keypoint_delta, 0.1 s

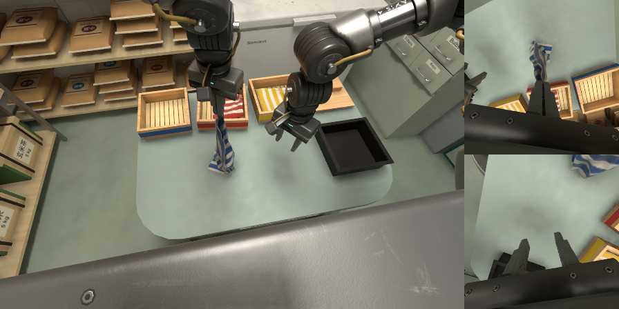R 161 532 341, 0 100 0, -75 0 66, 45. L -35 415 366, 0 100 0, -92 0 40, 2. Camera 686, 0 87 49, 100 0 0

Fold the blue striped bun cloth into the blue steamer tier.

R491503500500500500501500501 L485524487504500499496500502
